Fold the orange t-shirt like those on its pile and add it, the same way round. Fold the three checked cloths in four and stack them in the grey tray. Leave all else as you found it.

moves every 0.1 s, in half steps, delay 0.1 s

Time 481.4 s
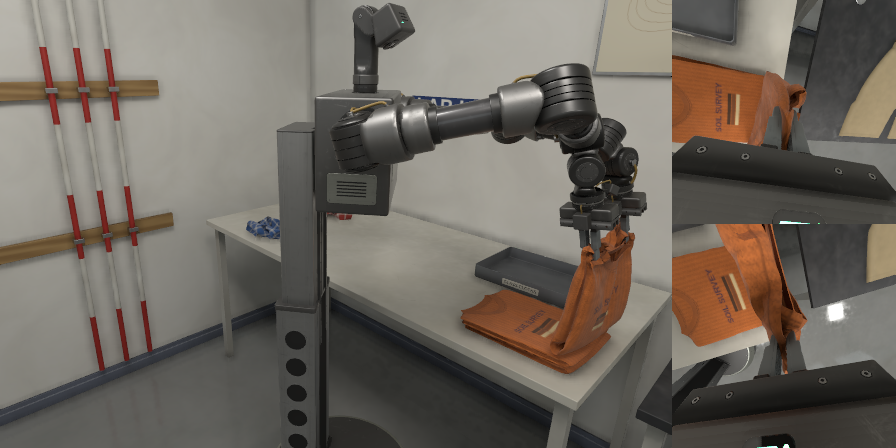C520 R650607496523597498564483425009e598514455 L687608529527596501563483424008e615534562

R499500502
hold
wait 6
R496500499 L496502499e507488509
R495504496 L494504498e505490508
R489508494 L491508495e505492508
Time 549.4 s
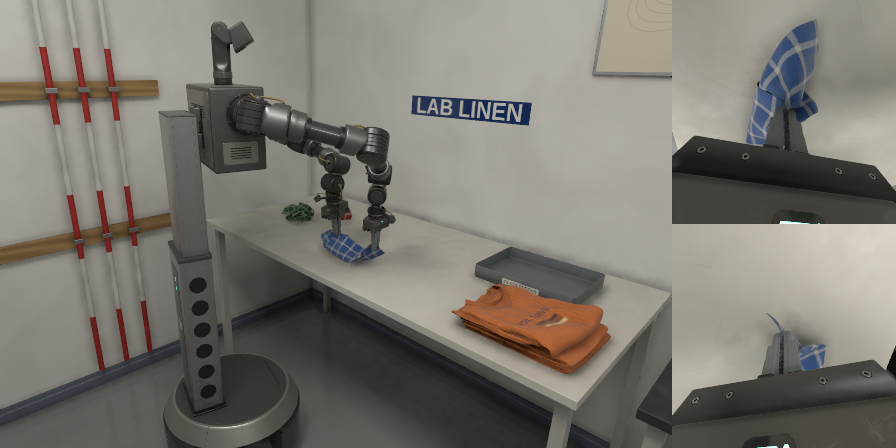C520 R539669663500600500434500425002e529561616 L501665694509599509574487567004e463574734

R483494483503494499500 L463494450493490508500e507488481
R484496479501494496500 L462498448493490508500e508486479
R482498479501494498500 L464502448491488507500
R480500478500492500500 L465506449491488507500
R481502476499488502500 L467510450492486510500
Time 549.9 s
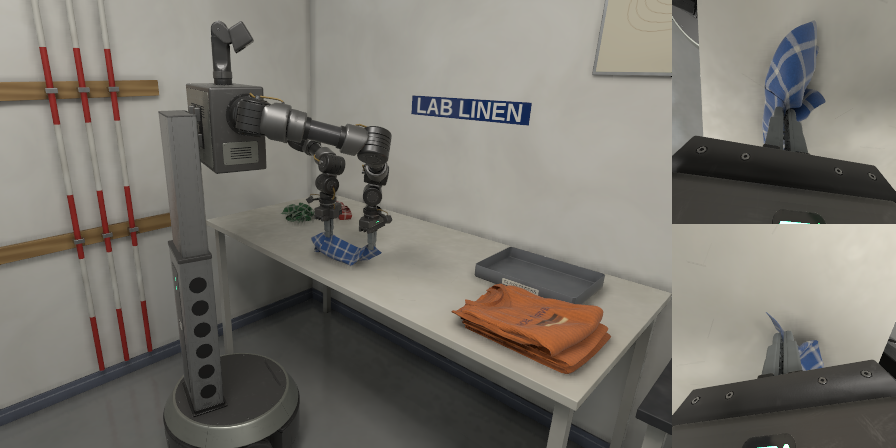C520 R535667659502600502438503422002e530560610 L493664683504600503568495573004e465571730

R481506476497486501500 L471520447492486510500
R484508475497486503500 L474528448492486510500
R485510477497488503500 L479532454493488508500
R486510480497490503500 L483530460493490508500
R488508485499492502500 L488524470494492504500
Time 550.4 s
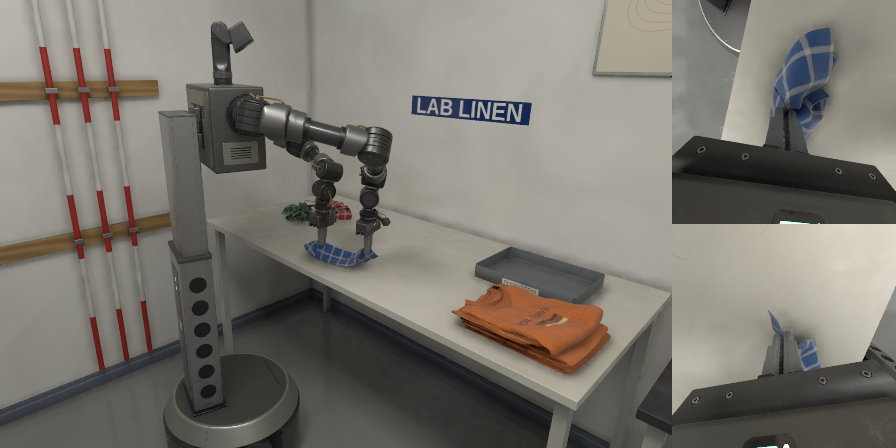C520 R531669654500600501446501416002e530560606 L486669671496600497560505580004e463577723

R493504491500494500500 L492518480497494503500
hold
R499500497
L498500499
R500500500
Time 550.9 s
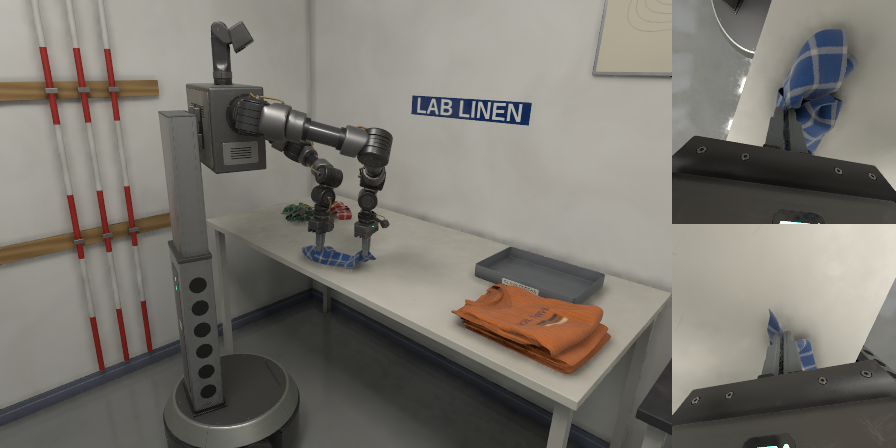C520 R529670651500600500449500414002e530561605 L485672667493600495556508582004e462580719

hold
L501500503500500500508
L502500505
L505500510500500500520
L509500512
L509500512
